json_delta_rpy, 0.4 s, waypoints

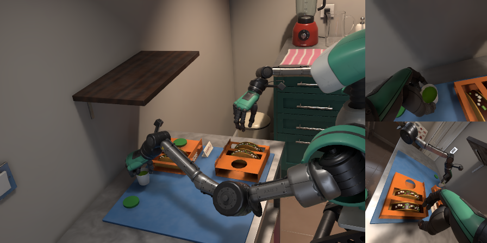R 488 -170 123, 7 10 -99, 29 95 12, 33, tips 15 23 125, 24 71 125, 7 70 125, -10 41 66, -22 38 58. L 754 184 63, 15 -27 -95, -90 -43 -2, 32, tips 15 -13 124, 15 -76 126, 6 -43 75, -10 -40 66, -21 -39 60. Base. Camera -59 988 827, 53 -72 -46, -83 -54 -12

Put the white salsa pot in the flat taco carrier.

{"right": {"position": {"x": 2.8, "y": -22.3, "z": 11.9}, "rotation": {"roll": 5.2, "pitch": -2.9, "yaw": -17.4}, "grip": 0.35, "thumb": {"thumb_x": 0.2, "thumb_y": 0.0, "thumb_z": 0.0}, "index": {"index_x": 0.0, "index_y": 0.1, "index_z": 0.0}, "middle": {"middle_x": 0.0, "middle_y": 0.1, "middle_z": 0.0}, "ring": {"ring_x": 0.0, "ring_y": 0.2, "ring_z": -0.4}, "little": {"little_x": 0.3, "little_y": 0.1, "little_z": 0.1}}, "left": {"position": {"x": -0.1, "y": 0.0, "z": -0.1}, "grip": 0.16, "thumb": {"thumb_x": 0.9, "thumb_y": -7.1, "thumb_z": 0.1}, "index": {"index_x": 0.9, "index_y": 8.5, "index_z": -0.8}, "middle": {"middle_x": 0.0, "middle_y": 0.0, "middle_z": -3.0}, "ring": {"ring_x": 0.0, "ring_y": 0.0, "ring_z": -3.0}, "little": {"little_x": 0.0, "little_y": 0.0, "little_z": -3.0}}, "base": {"forward": 0.0, "left": 0.1, "turn_left": 0.0}}
